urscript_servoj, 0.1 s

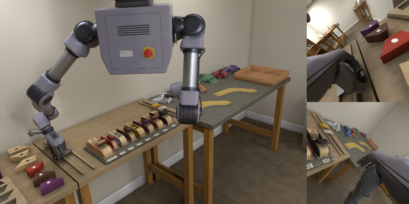R joints -29 -4 127 158 57 -161, 330 -196 1022, 7 -13 -99, 94 -32 11, 96, tips 15 -12 123, 26 105 124, 5 106 125, -16 106 122, -40 102 103. L joints -24 44 70 76 -83 -149, 82 523 873, 0 0 -100, 54 84 0, 44, tips 15 -17 125, 23 -77 126, 5 -76 125, -11 -40 66, -27 -37 60. Torso joints 787. Base. Camera -1124 -194 1698, 91 12 -39, 10 -99 -6
servoj([-0.5129, -0.0699, 2.2115, 2.7540, 1.0008, -2.8038]) # right
rq_move(0) # right
set_thumb([0.015, -0.012, 0.123]) # right
set_index([0.026, 0.105, 0.124]) # right
set_middle([0.005, 0.106, 0.125]) # right
set_ring([-0.016, 0.106, 0.122]) # right
set_little([-0.040, 0.102, 0.103]) # right
servoj([-0.4204, 0.7633, 1.2226, 1.3254, -1.4504, -2.6031]) # left
rq_move(137) # left
set_thumb([0.015, -0.017, 0.125]) # left
set_index([0.023, -0.077, 0.126]) # left
set_middle([0.005, -0.076, 0.125]) # left
set_ring([-0.011, -0.040, 0.066]) # left
set_little([-0.027, -0.037, 0.060]) # left
set_torso([0.787])
set_base([0.000, 0.000, 0.0000])

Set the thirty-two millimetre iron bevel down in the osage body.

servoj([-0.4228, 0.7644, 1.2259, 1.3257, -1.4485, -2.6005]) # left
rq_move(147) # left
set_thumb([0.015, -0.020, 0.125]) # left
set_index([0.023, -0.074, 0.126]) # left
set_middle([0.005, -0.074, 0.125]) # left
